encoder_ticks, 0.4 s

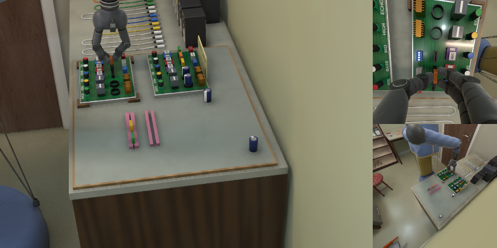R joints 109 10 -110 112 -68 15 2, 603 98 77, -7 -1 -100, -99 -15 7, 4, tips 0 -13 177, 15 14 178, -15 14 178. Torso joints 607. Base. Camera 877 -1715 1112, -1 81 -59, 100 0 -3
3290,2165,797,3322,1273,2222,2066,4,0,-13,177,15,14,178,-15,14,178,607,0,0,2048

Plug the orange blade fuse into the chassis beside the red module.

3285,2163,794,3321,1275,2215,2062,0,0,-3,172,15,5,175,-15,8,175,607,0,0,2048
